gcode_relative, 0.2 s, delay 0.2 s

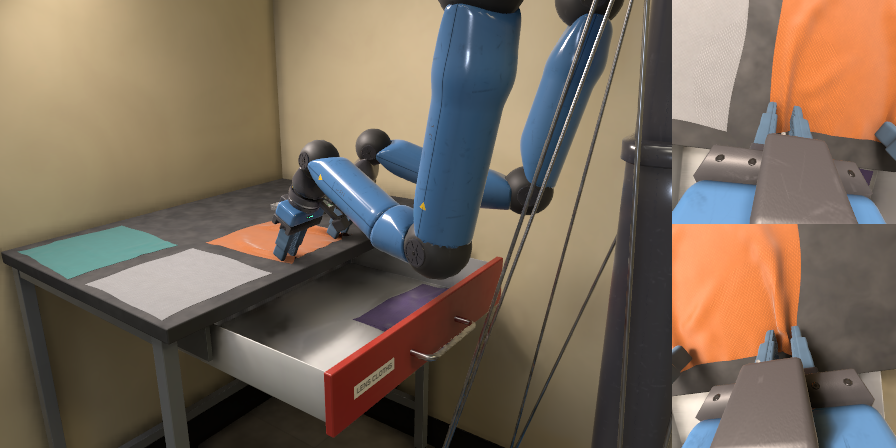R 537 -57 818, 46 0 -89, 0 -100 0, 23. L 538 114 818, 46 -1 -89, 0 -100 1, 22. Base. Camera -248 903 1210, 61 -74 -29, -78 -63 -3

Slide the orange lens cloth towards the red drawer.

T1 G91 G1 X0.3 Y-3.1 Z0.0 A0.0 B0.0 C0.0 S33.4
T2 G91 G1 X0.0 Y2.6 Z-0.1 A-0.2 B-0.2 C0.0 S33.8
